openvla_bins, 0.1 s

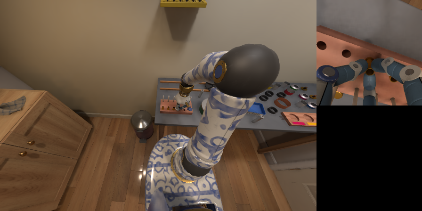R 148 14 729, 0 56 83, -98 -18 12, 8, tips 0 -11 147, 11 6 146, -11 7 146. Base. Camera 672, 0 -56 -83

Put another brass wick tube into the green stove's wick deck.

128 128 128 128 128 128 0 128 128 128 128 128 128 128 128 128 128 128 128
